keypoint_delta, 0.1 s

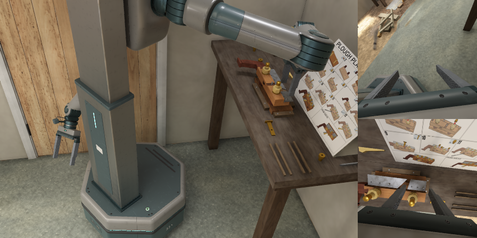R 488 926 1234, 0 100 0, 13 0 -99, 77. L -543 1454 1263, -18 77 -61, -79 26 56, 128. Base. Camera 1845, 2 67 74, 100 -3 0

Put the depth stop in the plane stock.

R503457481497501459502500541 L500500500 B500500500
